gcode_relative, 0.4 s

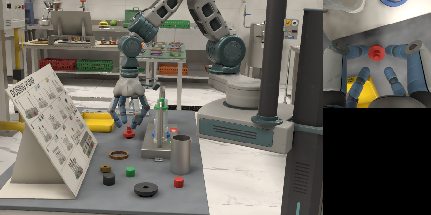R 421 163 58, 0 0 -100, 51 86 0, 51, tips 0 -35 157, 35 0 157, 0 35 157, -35 0 157. Base. Camera -407 1343 463, 49 -84 -24, -86 -51 3

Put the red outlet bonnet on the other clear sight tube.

G91 G1 X0.0 Y-0.5 Z-31.3 A-0.2 B0.2 C-0.6 S50.5
